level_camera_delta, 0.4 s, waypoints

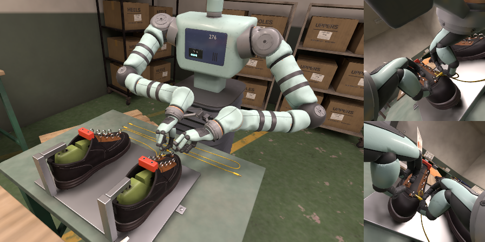R -28 416 516, 0 91 -41, -62 -32 -72, 0, tips 14 32 90, 16 44 92, 5 37 53. L 13 399 491, -56 81 -18, 61 55 57, 6, tips 14 -26 90, 15 -53 92, 6 -36 62. Base. Camera 491, 3 50 86, 100 -6 0

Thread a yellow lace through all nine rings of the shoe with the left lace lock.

R502500498499500499500t502511494i503489492m500500501 L498502500t500500500i500500500m500500500 B500500500
